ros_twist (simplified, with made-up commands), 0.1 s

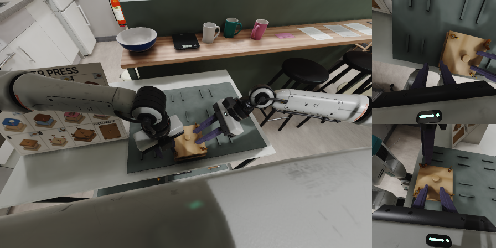R 355 -102 75, 0 66 -75, 100 0 0, 38. L 311 30 78, -1 0 -100, 35 -94 0, 37. Base. Head -10 57. Camera 137 -12 528, 53 -10 -84, -18 -98 0

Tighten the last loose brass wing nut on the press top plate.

right_twist: {linear: {x: 0.000, y: 0.000, z: 0.000}, angular: {x: 0.00, y: 0.00, z: 0.00}}
right_gripper: {position: 0.038}
left_twist: {linear: {x: -0.030, y: -0.076, z: 0.006}, angular: {x: 0.00, y: 0.00, z: 0.00}}
left_gripper: {position: 0.037}
cmd_vel: {linear: {x: 0.000, y: 0.000}, angular: {z: 0.00}}
head: {pan: 0.00, tilt: 0.00}
